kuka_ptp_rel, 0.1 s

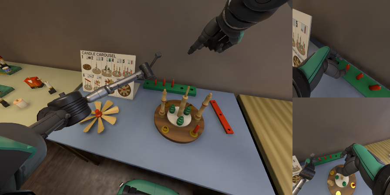R joints 88 34 -56 119 50 -105 114, 502 -43 394, 32 47 -83, 81 -59 -2, 22, tips 15 21 124, 15 72 126, 6 44 75, -10 41 66, -22 39 60. L joints 62 25 -61 72 15 -63 116, 715 143 109, 49 -38 -79, -58 -81 3, 21, tips 15 -22 124, 15 -71 126, 6 -44 74, -10 -40 66, -22 -39 60. Torso joints 264. Base. Head 15 41. Camera 126 21 538, 66 19 -72, 25 -97 -3

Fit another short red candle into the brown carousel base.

R: GRIP(21.9)
L: PTP_REL {A1 -0.04, A2 -0.69, A3 -0.30, A4 -1.11, A5 -0.71, A6 0.57, A7 0.26}
L: GRIP(21.2)
